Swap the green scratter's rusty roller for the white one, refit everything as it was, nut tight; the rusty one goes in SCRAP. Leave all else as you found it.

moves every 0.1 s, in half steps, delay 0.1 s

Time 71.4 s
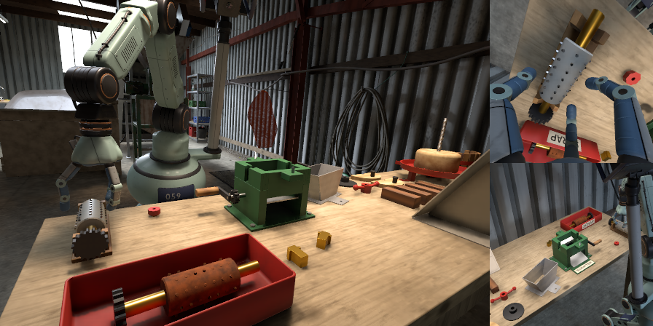C513 R421557384500600500587500550074t500433647i529517647m470517647e431437450

R500538500
R500530500
R500520500
R500510500
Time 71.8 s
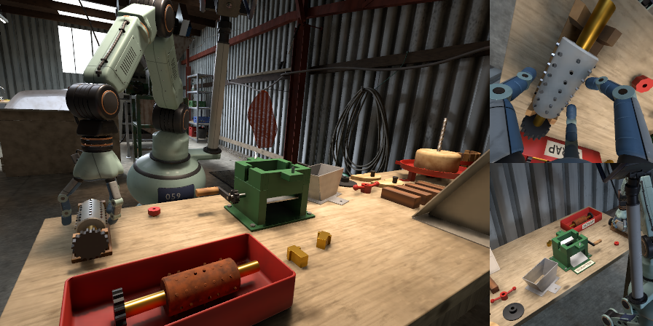C513 R421564384500600500587500550074t500433647i529517647m470517647e431440445

hold
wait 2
Rt500520500i489494500m510494500
hold
Rt500517500i488494500m511494500
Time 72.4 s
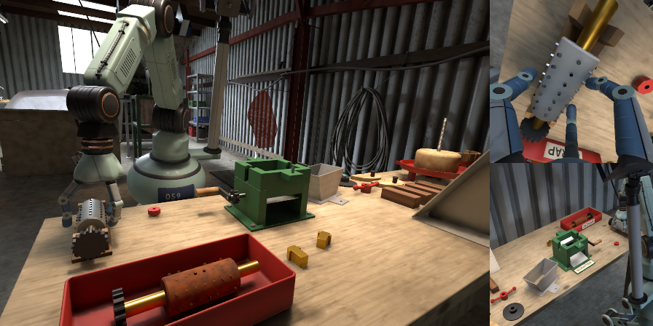C513 R421565384500600500587500550069t500437647i528516647m472516647e431441445

Rt500499500i494496499m511494500
Ri493494499m506495499
Ri493494498m507494498
Rt500512499i487491493m513491493
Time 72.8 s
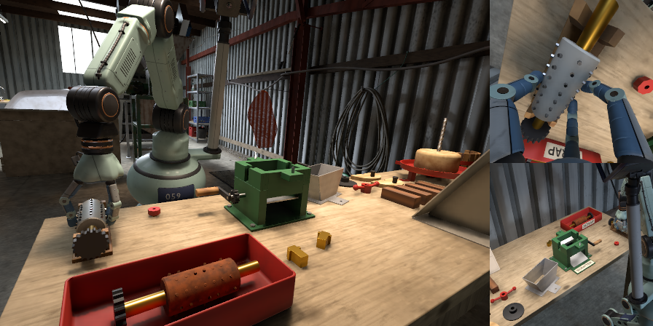C513 R421565384500600500587500550052t500443647i519513648m482513648e431441445

Rt500530496i471482479m529481479
Rt500545488i461475462m539475462
Rt500547486i465475462m535475462
Rt500549485i470476468m530476467
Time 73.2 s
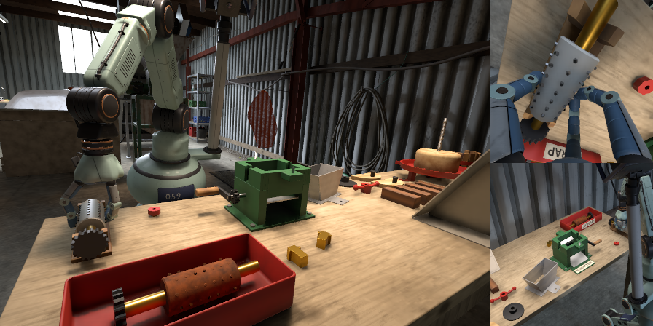C513 R421565384500600500587500550036t500444647i505510642m494510642e431441445

Rm530476468
Rt500547486i471476469
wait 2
R500494502
R500492502
hold
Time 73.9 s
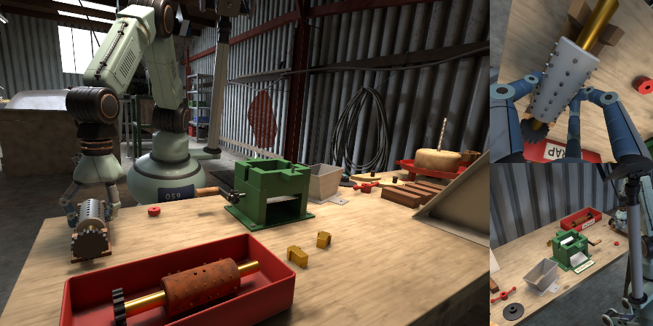C513 R421565384500600500587500550036t500445646i505510642m495510642e431441445

R500494500
R500494500i472475469m529475468
hold
R500486500
R500470500
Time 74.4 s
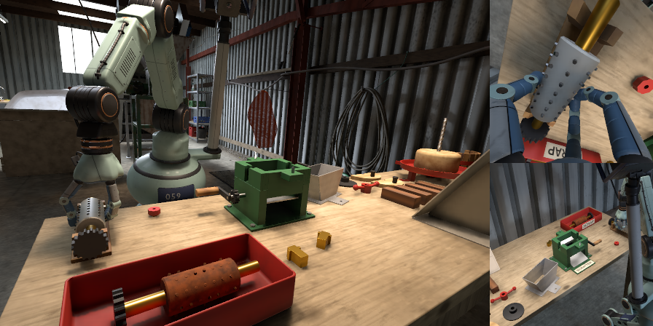C513 R421564384500600500587500550036t500445646i505510642m495510642e431441445

R500456502
R500450502
R504438501500502500500
R513430504500506500500
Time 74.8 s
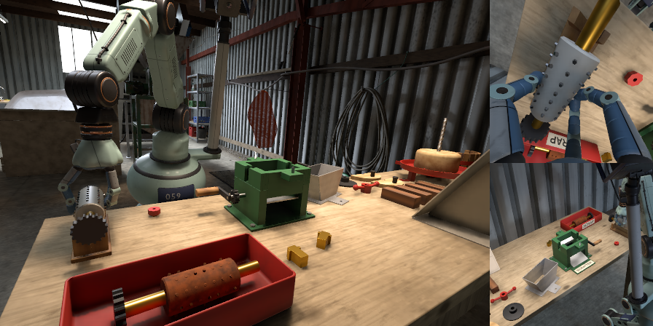C513 R421556385500600500587500550036t500445646i505510642m495510642e431438449

R529426511498514500500i472474470m529474468
R551422520498524500500
R571422527500530500500
R582432531500536500500
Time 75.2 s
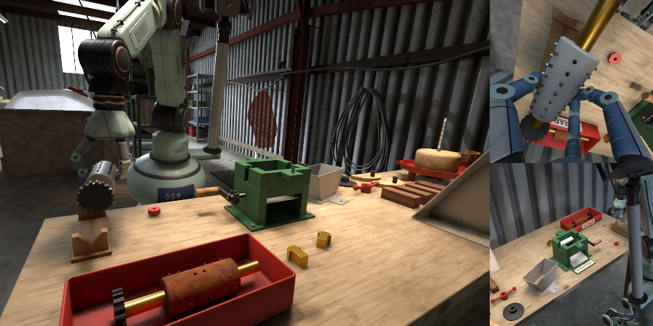C513 R429540388500600499593500537036t500444646i505510642m494510642e434431459

R588442531500540498500
R592448533500540498500
R593454535500540498500i470476467m531476466
R594458534500542498500
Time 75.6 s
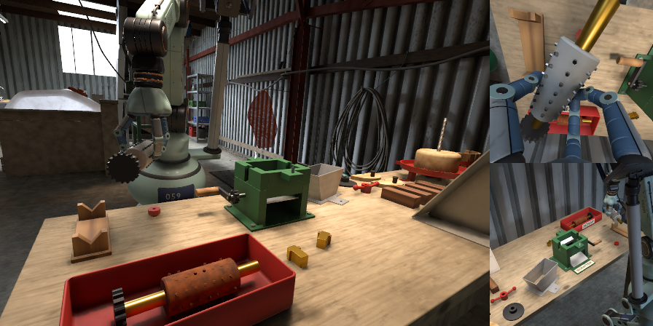C513 R449528395500600499600500508036t500444646i505510642m494510642e438426471

R594462534500542498500
R597466536500542498500
R597470536500542498500
R597472536500544498500
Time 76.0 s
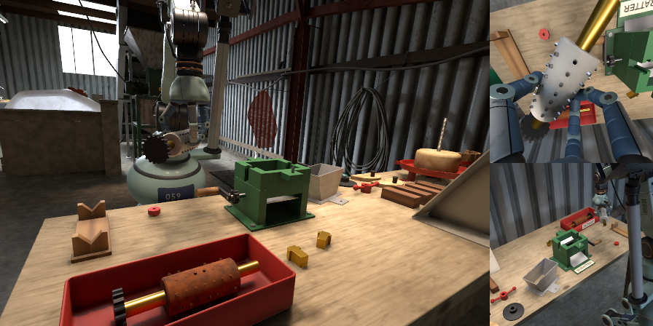C513 R469521402501600498597499476036t500445646i505510642m494510642e439424477

R597476536502544498500
R597480536501542496500
R597484536500542498500
R599488537500544498500
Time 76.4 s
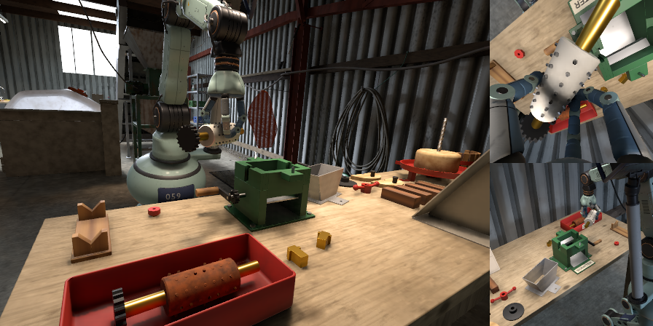C513 R490516410501600497584497446036t500445646i505510642m494510642e442424479

R599494537501544496500
R595500536501544496500
R588508533502540498500
R573522528502532498500
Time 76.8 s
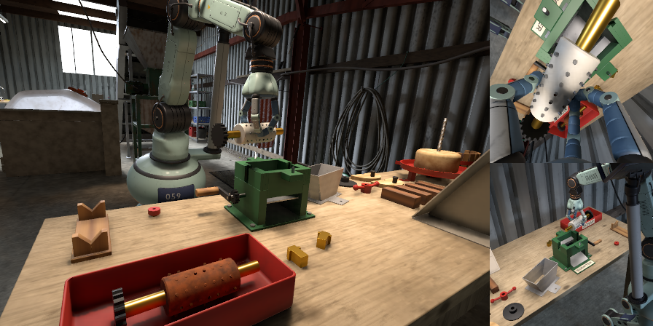C513 R511516418502600496562496421036t500445646i505510642m494510642e448426476

R553534520502524498500
R529540511502514498500
R513540504
R502530500
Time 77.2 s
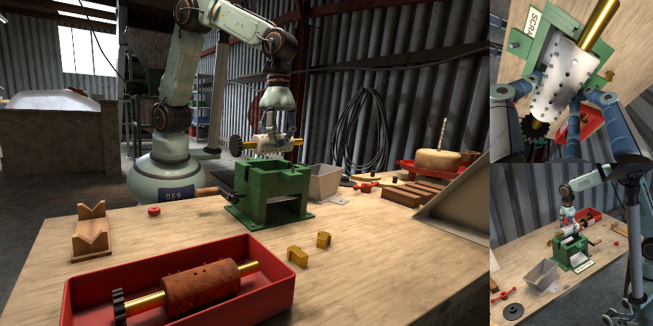C513 R521524422502600496549495413036t500445646i505510642m494510642e455429473

R498518500
R498504500
hold
R500496500
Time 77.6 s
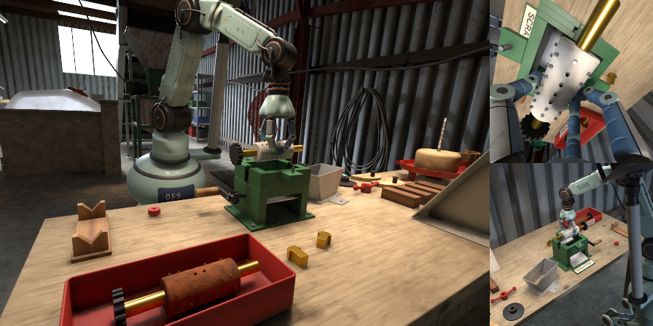C513 R521528422503600496549495413036t500445646i505510642m494510642e456430472

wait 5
R498498500500502502500
hold
R498498500502500502500
hold
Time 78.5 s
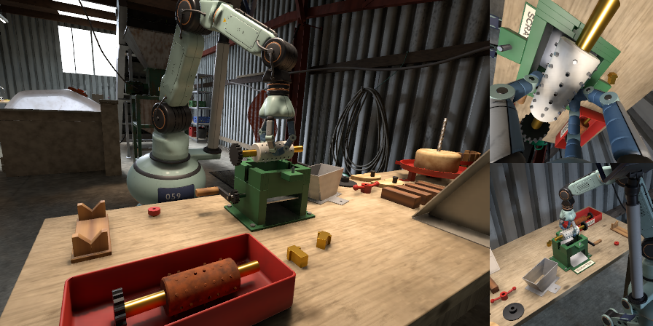C513 R521529422502600496548495413036t500445646i505510642m494510642e457430472

hold
R500494502500500500500
R501496504496500501500
R501498504490498500500
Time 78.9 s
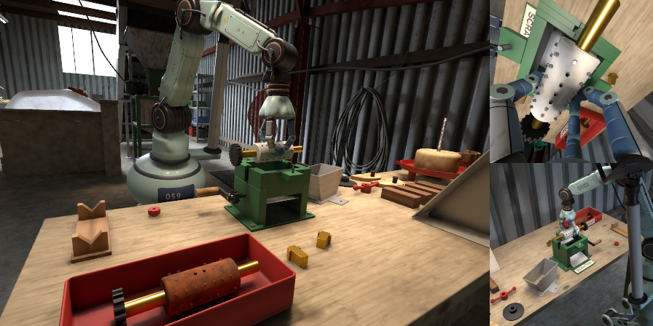C513 R521529422502600496549496413036t500445646i505510642m494510642e457431472

R501500504
R500504502
R500506500
R498508500
